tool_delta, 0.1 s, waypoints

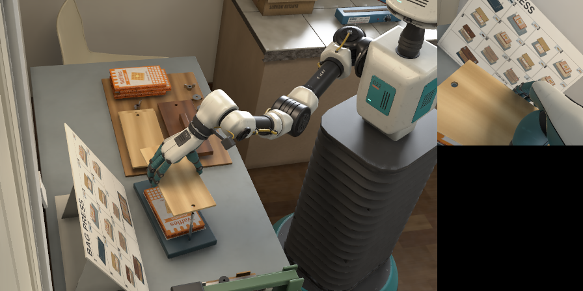R 20 1097 1083, 0 100 0, -90 0 -43, 96, tips 16 -17 120, 21 112 121, 4 110 123, -13 110 120, -28 103 103. Base. Camera 1251, 8 67 74, 99 -12 0

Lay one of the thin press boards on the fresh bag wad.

R500500500500500500499t499505502i500493502m500499501r500497501l500500500 B500500500
